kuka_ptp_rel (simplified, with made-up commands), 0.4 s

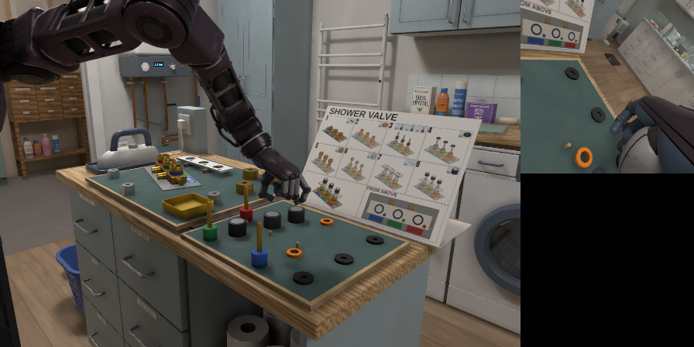R joints 67 128 -110 109 -132 61 -60, 55 -618 103, 0 0 -100, -43 -90 0, 27, tips 13 12 90, 13 66 92, 5 37 62, -9 33 56, -18 34 49. Torso joints 712. Base. Camera -681 -526 372, 96 -6 -27, -6 -100 0

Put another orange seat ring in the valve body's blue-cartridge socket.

PTP_REL {A1 4.27, A2 -3.71, A3 -11.29, A4 -7.91, A5 -3.47, A6 -7.51, A7 3.48}
GRIP(26.8)
SET_torso({t1 -0.9})
